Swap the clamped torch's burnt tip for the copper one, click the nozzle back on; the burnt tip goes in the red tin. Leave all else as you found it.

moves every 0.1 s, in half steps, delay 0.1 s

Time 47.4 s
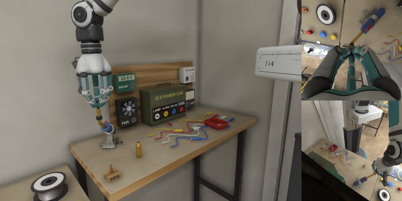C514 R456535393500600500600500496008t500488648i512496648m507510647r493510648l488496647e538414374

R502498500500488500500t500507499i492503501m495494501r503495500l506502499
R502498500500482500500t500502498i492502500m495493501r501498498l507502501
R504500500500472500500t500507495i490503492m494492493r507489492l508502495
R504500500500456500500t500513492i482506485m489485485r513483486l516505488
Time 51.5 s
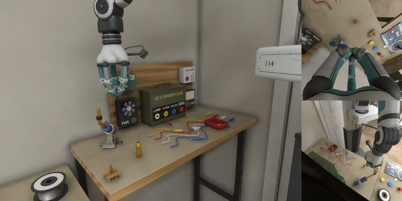C514 R476530404500600499418500443002t500492647i508498648m505508647r494508648l491497647e551403378

R590528548500494500500
R592528548500494500500
R592528548502494498500
R592526548502494498500
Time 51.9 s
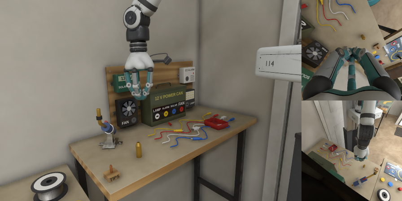C514 R493536413500600499420499440002t500492647i508498648m505508647r494508648l491497647e557400381

R590526548500494500500
R590528548500494500500
R592528548502494500500
R592526548502494500500
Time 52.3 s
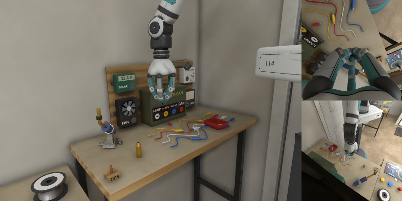C514 R512542424500600499423499436002t500492647i508498648m505508647r494508648l491497647e563399387

R590526548500494500500
R590528548500494498500t500513492l517509487
R592528548502494498500
R590526548502494500500
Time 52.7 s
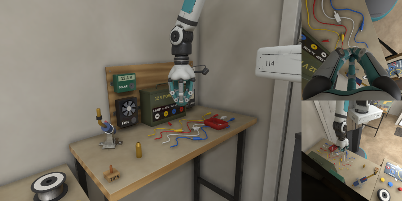C514 R532549435500600499426499433002t500492647i508498648m505508647r494508648l491497647e569400395

R590526546502494500500
R590528546500494498500
R588528547500496498500
R584526547502496500500
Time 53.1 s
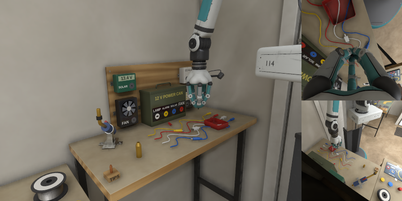C514 R552555445500600499429499429002t500492647i508498648m505508647r494508648l491498647e576402405

R578524541502496500500
R569522534
R554526525
R540532519
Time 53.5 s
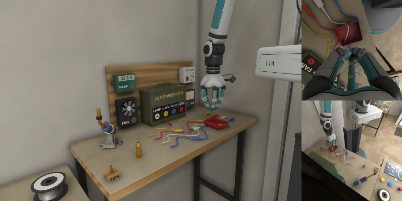C514 R569561455499600499431499428002t500492647i508498648m505508647r494508648l491498647e584406414

R521534510
R508532503
R502522500
R500512498
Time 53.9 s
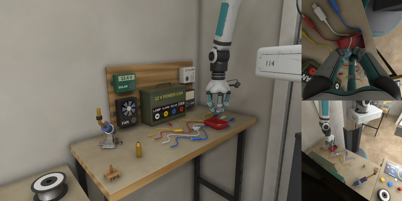C514 R575568458500600499431499428002t500492647i508498648m505508647r494508648l491498647e586411420

R500504498
hold
hold
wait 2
R498500496
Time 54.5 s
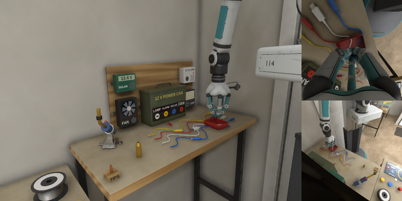C514 R575570458500600500431500428002t500492647i508498648m505508647r494508648l491498647e585413421

hold
hold
hold
R498504498
R496510496
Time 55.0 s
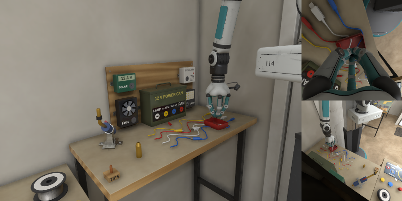C514 R575570458500600500431500428002t500492647i508498648m505508647r494508648l491498647e585413421

R496522496t500512493i480504487m486483485r515482485
R496530496
R498530496
R500524498
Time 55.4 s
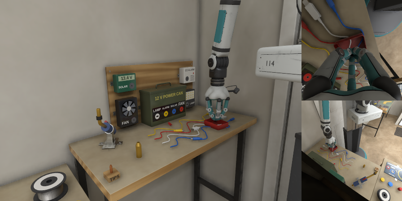C514 R574575457500600499431500428002t500492647i508498648m505508647r495508648l491498647e584416424

R500516498
R500508498
R500502498
hold
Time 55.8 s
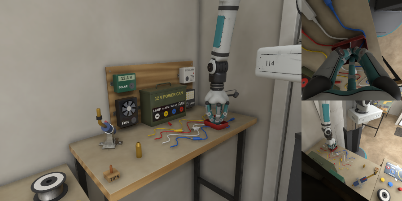C514 R574579457500600499431500428002t500492647i508498648m505508647r495508648l491498647e583420426

Ri480505487r514481485
hold
Rt500509495i485504490m489487489r510485489l514507490
R500500498500498500500t500503498i495501497m496495497r504495497l505502497
Rt500499500i500499500m500501500r500501500l499500500
R500500498500498500500i500499500
Ri500500499m500501500r500501500
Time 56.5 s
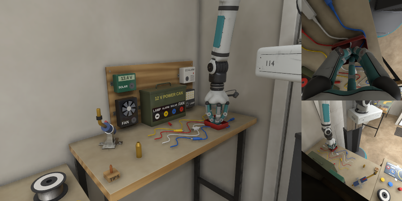C514 R574579457500600500432500427004t500490647i510497648m506509648r494509649l490497647e583420426

R502498498t500499499i501500499m500500499l499500499
R502496498t500497499i503499499m502502499r499502499l497499499
R500494498t500493499i507497499m504505498r496505498l493498499
R500490498t500491500i509497499m506507499r494508497l490497500
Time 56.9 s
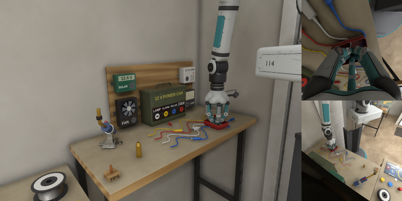C514 R574579457500600499432500427008t500489647i511497647m507510647r493510649l489496646e583419426

R500486498t500490500i509497500m506508500r493508499l490497501
R500482498t500491500i509497500m506508501r494507500l490497501
R500480498l494498500
R500478498500502500500m502503500l498499500
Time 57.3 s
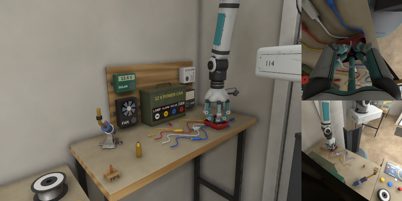C514 R574576457500600500432500427029t500478646i521493647m513518647r487518646l478493647e583417425

R500466498
R497454494
R487452485
R474462474500498500500
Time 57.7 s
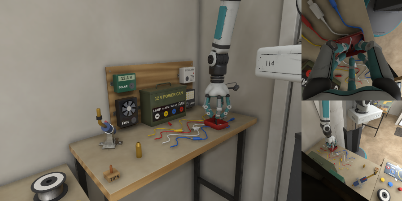C514 R574569457500600500431500427035t500475646i524492647m515521647r485520647l476492646e584412420

R455476462500496500500
R439488447500496500500
R426494436500494500500
R420496431500490500500
